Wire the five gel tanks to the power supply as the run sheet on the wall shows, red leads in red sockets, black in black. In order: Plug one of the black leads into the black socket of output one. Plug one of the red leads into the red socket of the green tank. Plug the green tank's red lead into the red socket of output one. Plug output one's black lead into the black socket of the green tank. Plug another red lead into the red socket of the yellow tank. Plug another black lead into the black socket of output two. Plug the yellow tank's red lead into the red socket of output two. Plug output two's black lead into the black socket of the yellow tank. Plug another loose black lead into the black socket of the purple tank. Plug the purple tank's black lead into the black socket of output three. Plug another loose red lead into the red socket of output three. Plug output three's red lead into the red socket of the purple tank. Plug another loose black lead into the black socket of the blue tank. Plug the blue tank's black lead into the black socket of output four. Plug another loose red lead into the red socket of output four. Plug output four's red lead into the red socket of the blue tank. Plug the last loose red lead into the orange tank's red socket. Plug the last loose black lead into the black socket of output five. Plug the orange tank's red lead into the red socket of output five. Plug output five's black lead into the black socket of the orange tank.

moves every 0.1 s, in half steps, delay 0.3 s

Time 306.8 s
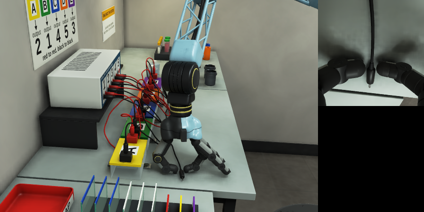C523 R520639448505599490600496509014t500480657i530625657m500518660r470625657e554491531

Rt500504501m500496501
R504504498m500496501
Rt500503501m500496501
Rt500503501m500495501
Rt500504498i500498502m500490495r500497503
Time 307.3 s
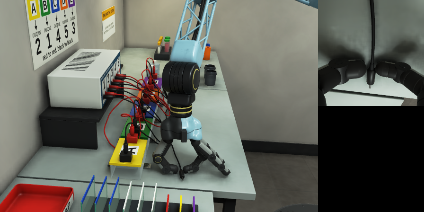C523 R520639448504599490600497508009t500483657i530625657m500515660r470625657e554491531

Rt500510493i500495505m500481487r500493506
Rt500516489i500491508m500475480r500493506
R503502499t500518489i500491507m500474481r500492506
Rm500475483r500492506
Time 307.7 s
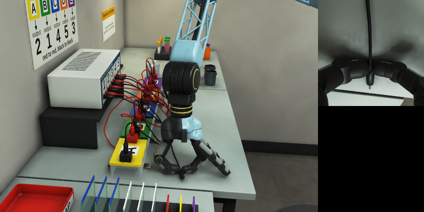C523 R520639448504599490600497508002t500485657i530625657m500511660r470624657e554490531

Rt500515491i500505495m500476484r500508493
Ri500508492r500511490
Ri500507493
Ri500501499
